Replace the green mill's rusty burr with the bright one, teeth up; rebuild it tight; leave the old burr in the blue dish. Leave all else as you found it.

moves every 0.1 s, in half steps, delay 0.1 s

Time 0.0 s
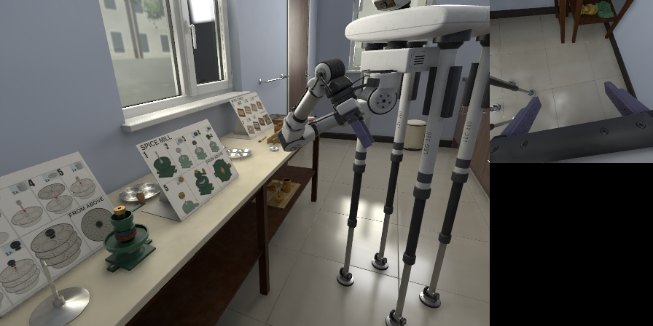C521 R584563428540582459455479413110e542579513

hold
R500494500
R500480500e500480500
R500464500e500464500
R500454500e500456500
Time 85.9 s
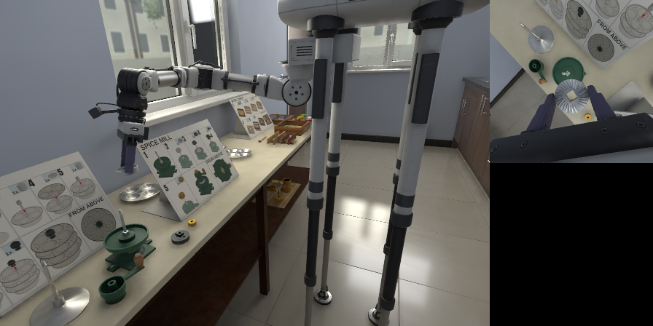C521 R415571418479595479443505582055e458518516

R477590456500474512500e496552465
R486566477499482509500e497538482
R494534494e498520496
R498510503e500502504
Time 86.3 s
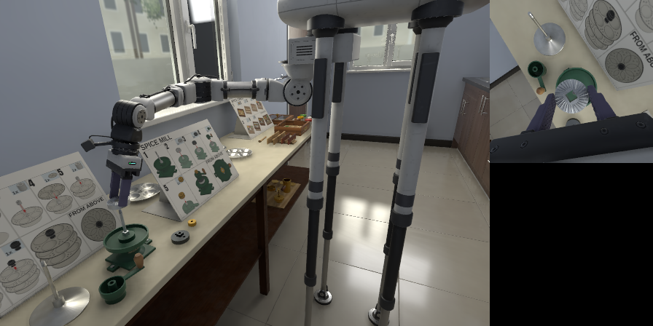C521 R411589408476594475429500571055e457527508

R498502503e501498503
hold
hold
hold
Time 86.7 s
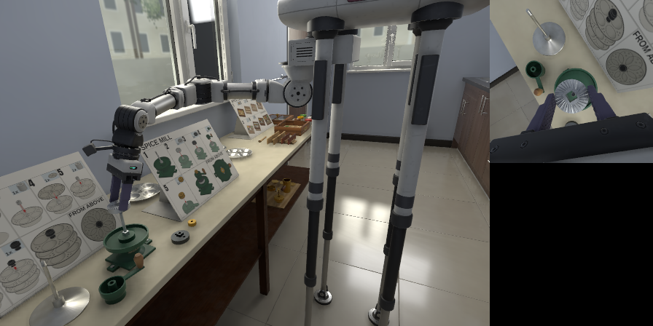C521 R411590408475594475429500570055e457528508

hold
R499522502
R501548503
R501564503
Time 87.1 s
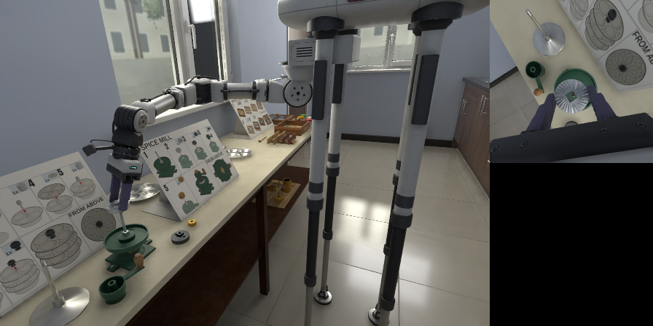C521 R411592408475594475429500570055e457529508

R499562502
R500556500e500528493
R501546498e501518494
R501528498
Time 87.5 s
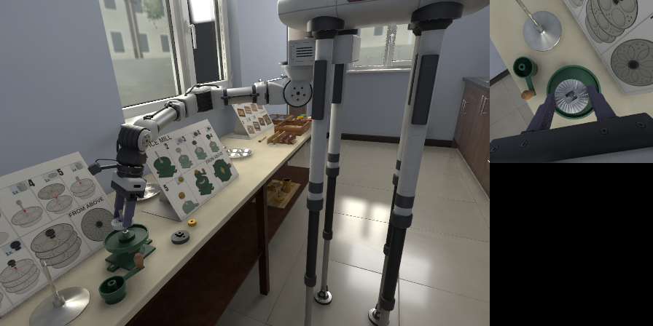C521 R411605409475594475429500570055e457536508

hold
hold
hold
hold
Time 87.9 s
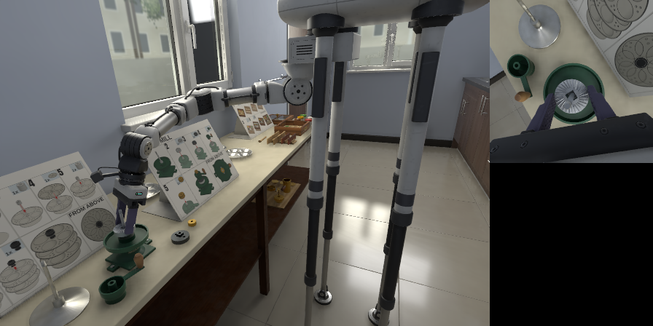C521 R411609409475593475429500570055e457537507

hold
R499500502
R499506502
R499510502
R502510501
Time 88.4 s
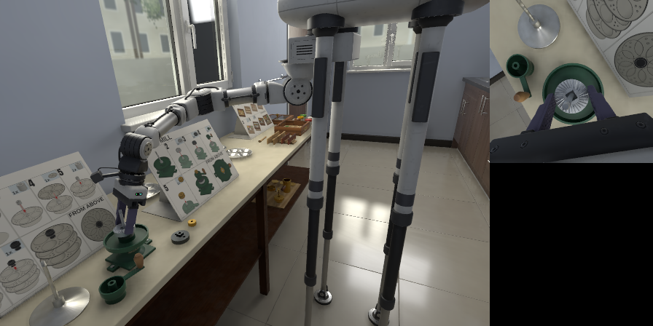C521 R411609409475594475429500570055e457538507

R500510500
R500512500
R500510500
R500510500
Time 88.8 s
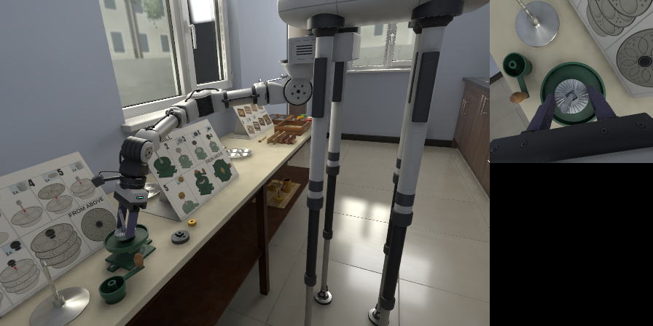C521 R411612409475594475429500570055e457539507

hold
R500498500
hold
hold
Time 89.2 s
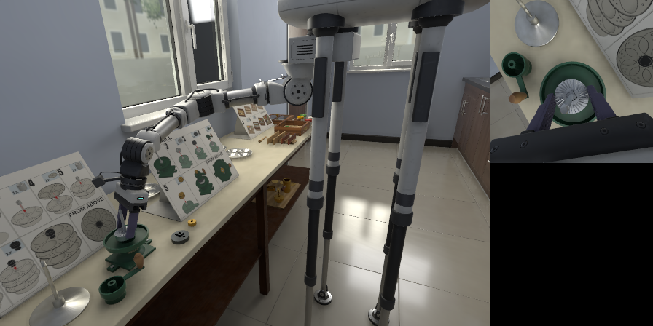C521 R411612409475593475429500570055e457540507

hold
hold
hold
R500500500500500500517
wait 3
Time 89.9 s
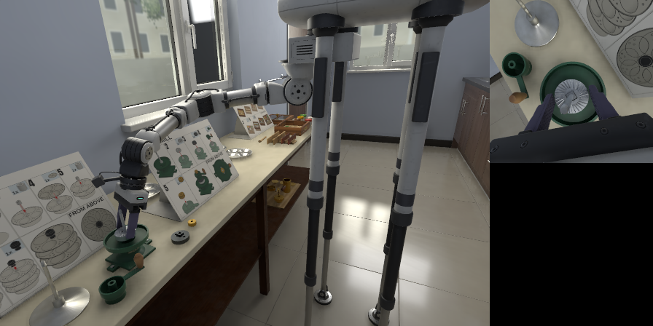C521 R411612409475594475429500570066e457540507

hold
hold
R500496500
R500480500
R503462502500502500506
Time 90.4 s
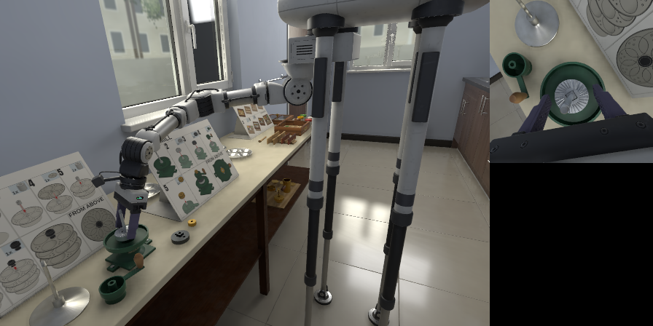C521 R411611409475594475429500570072e457540507

R515460509
R530470516500504500500
R550490525500506500500
R568510534500508500500e500488547
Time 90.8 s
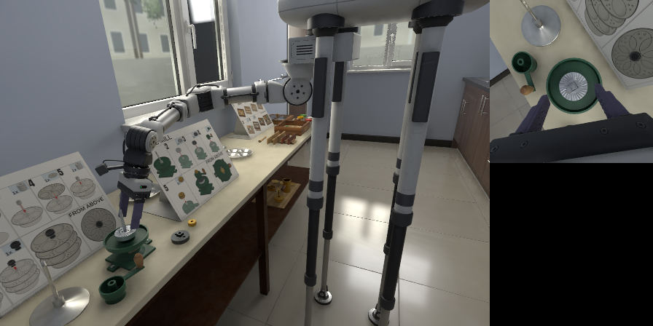C521 R415604411475593475431500572078e457536510

R576526541500510500500e501494545
R577534539500510500500
R577540539500508500500
R573542537500508500500
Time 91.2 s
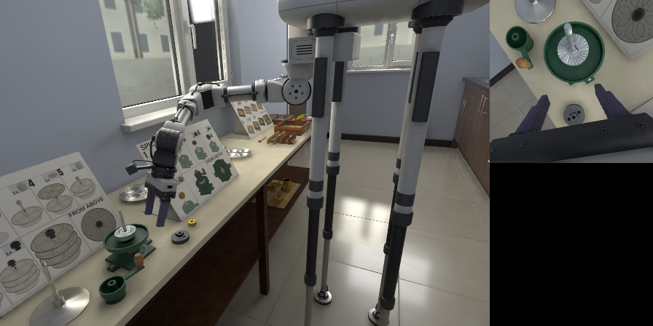C521 R431610419473593476436500576078e457535520

R565536532500508500500
R551528524501506498500
R528516515
R509506505
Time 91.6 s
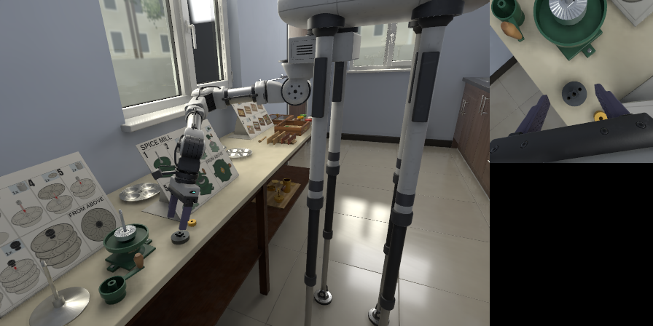C521 R444617425472593478439501579078e458539526

hold
R498500499500500500500
R498506499500500500496
R498532499
R498556499502500501500
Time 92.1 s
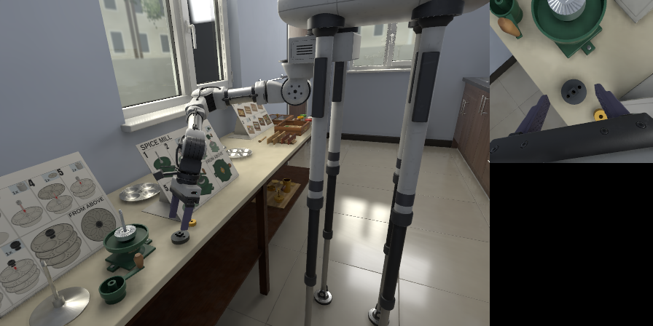C521 R444617425472593478439501580078e458539526

R499564502
R500552500
R500530500
R500510500
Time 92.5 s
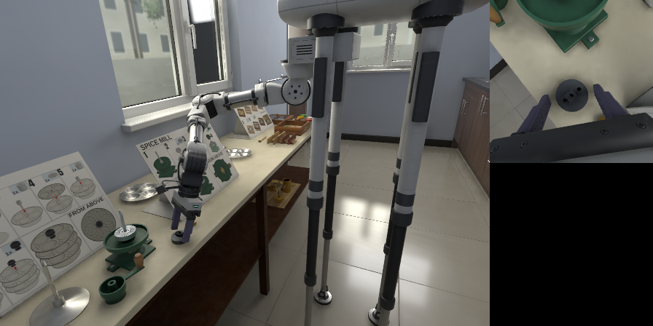C521 R444629425471593479439500580074e458546524

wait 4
R500500500500500500460
R500500500500500500460
R500500500500500500460
hold
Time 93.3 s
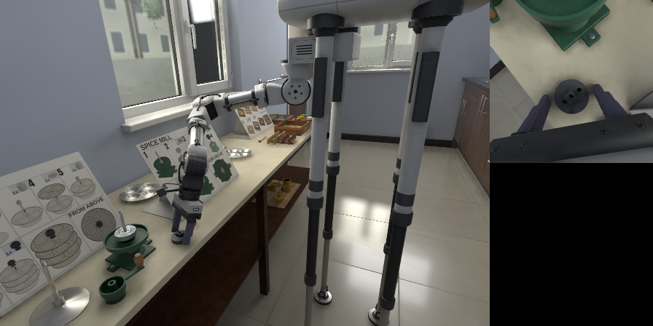C521 R444630425471593479439500580074e458547524

hold
R500500500500500500460
R500500500500500500490
R500500500500500500490
R500496500500500500490
R500484500
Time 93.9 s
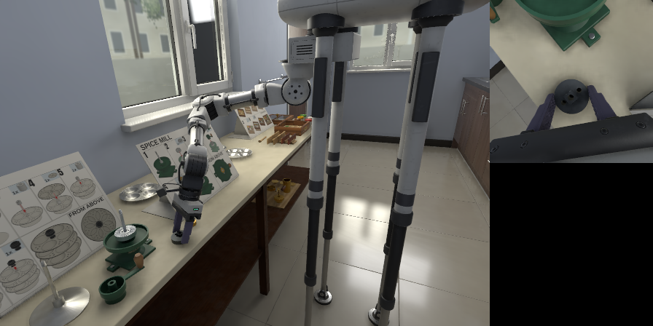C521 R444630425471593479439500580055e458547524

R498462499
R493430496500502500500
R485404491
R472398485500502500500
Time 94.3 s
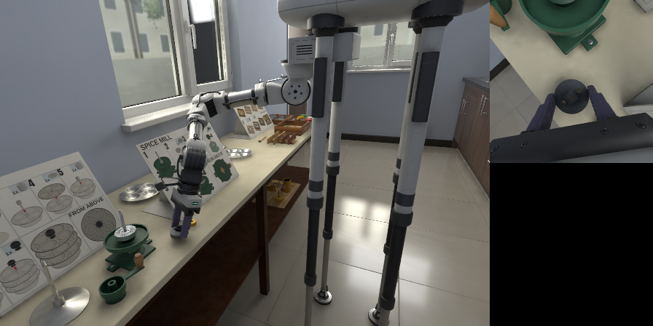C521 R443623425471593479440500580055e458543525

R459402480e496446488
R447410472500502500500e495450481
R440414468
R432422466499502502500
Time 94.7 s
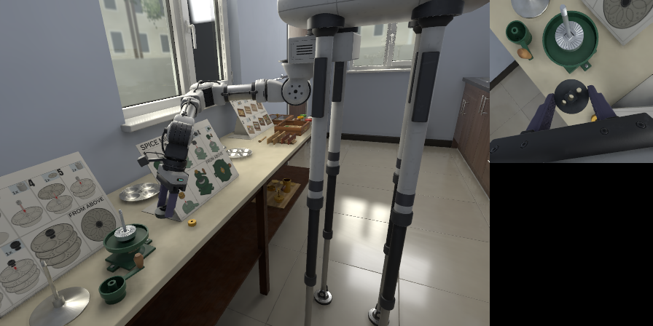C521 R435603421471594479441500581055e457532522

R427430463497502501500
R423440461498504499500
R425454462e501482444
R443488470
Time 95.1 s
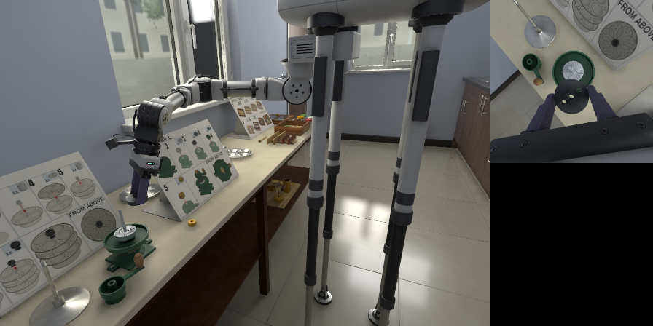C521 R420588413471594479442501582055e457527514

R462516482
R482526491
R495522497
hold
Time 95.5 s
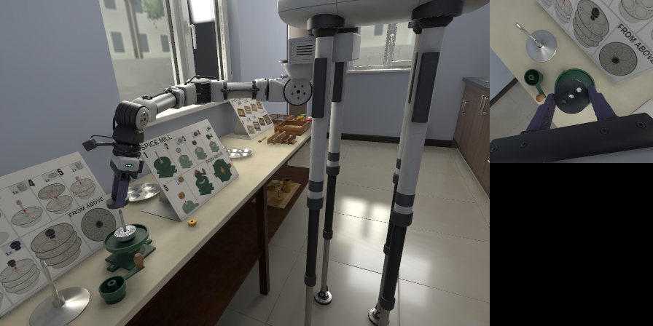C521 R411589409471593479443501582055e457528507

hold
hold
R500500500
R499504502
R499508502
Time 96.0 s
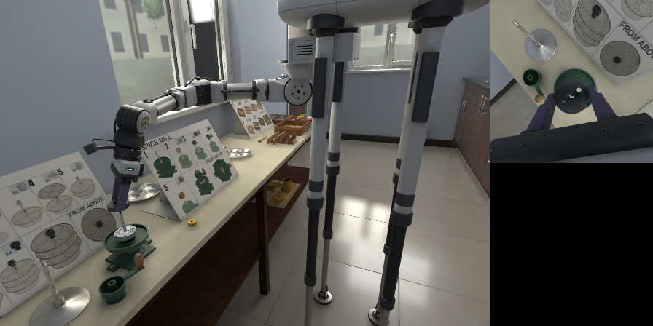C521 R411590409471593479443500582055e457529507

R499510502
R500512500
R502512501
R503508499
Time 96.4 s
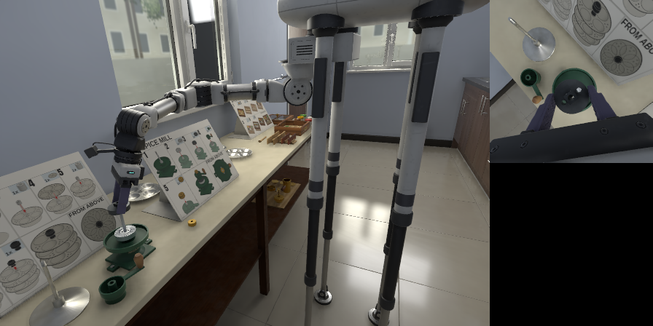C521 R411593409471593479443500582055e457531507

R500504500
hold
hold
R500524500
R500550500
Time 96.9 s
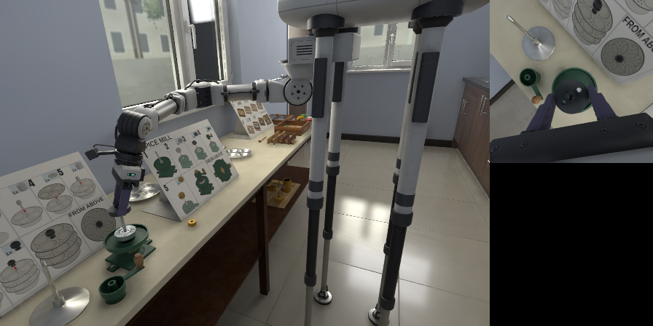C521 R411594409471593479443500582055e457531507

R500562500
R499556502502502501500
R499542502
R499528502
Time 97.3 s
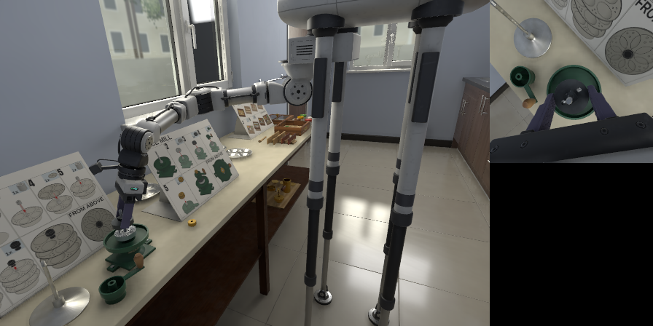C521 R411605409471594480443500582055e457538506

R499514502
hold
hold
R500500500
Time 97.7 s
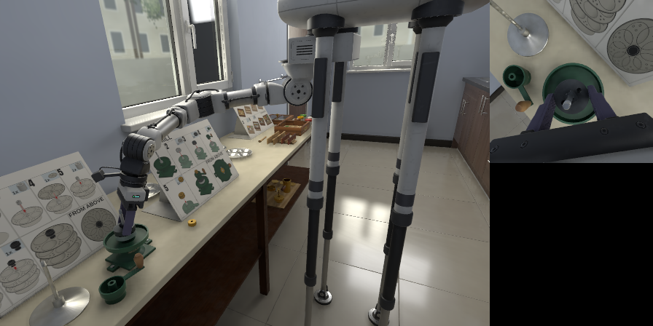C521 R411609409471593480443500582055e457540505

R500504500
R500508500
R500498500
hold
hold
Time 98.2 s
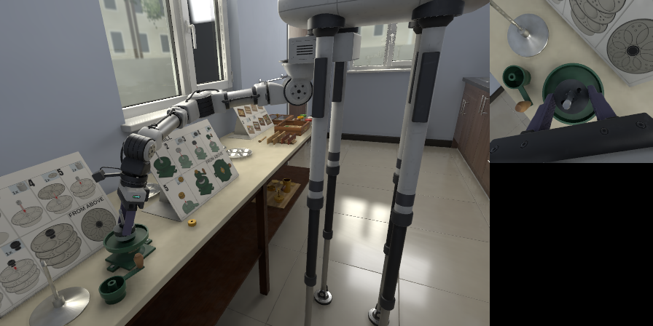C521 R411609409470593480443500582055e457540505

hold
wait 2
R499500502500500500517
hold
hold
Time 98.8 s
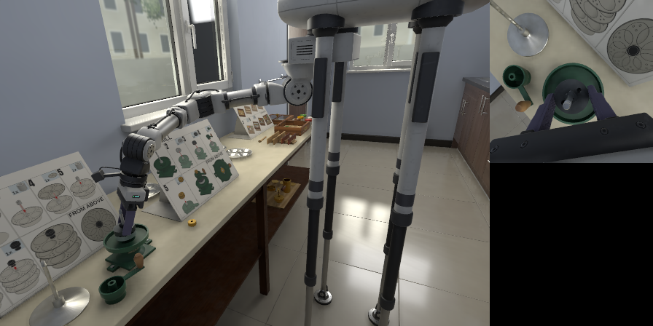C521 R411609409471593480443500582057e457540505

R500500500
R501494498
R501478498
R501454498500500500508
